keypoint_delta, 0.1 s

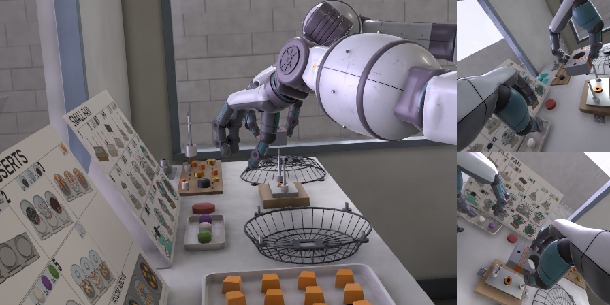R 85 223 1352, -8 100 1, -100 -8 -1, 50, tips 22 23 153, 33 94 154, 9 94 155. L 14 240 1166, -24 94 25, 66 34 -67, 40, tips 22 -28 153, 30 -88 154, 6 -88 154. Base. Camera 386, -1 20 98, 100 5 0

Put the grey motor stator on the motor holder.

R517510485488498502516502502t502529493i499485497m500487497 L501499500496499503502502497t500500500i500501500m500501500 B500500500
